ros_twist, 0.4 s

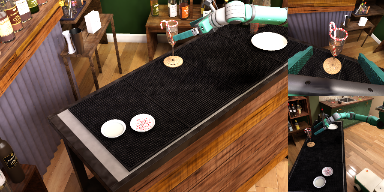R 477 651 203, 39 76 -53, 89 -45 0, 128. Camera -879 505 984, 74 20 -64, 19 -98 -9

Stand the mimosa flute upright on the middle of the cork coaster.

twist: {linear: {x: -0.031, y: -0.060, z: 0.040}, angular: {x: 0.00, y: 0.00, z: 0.00}}
gripper: {position: 0.128}
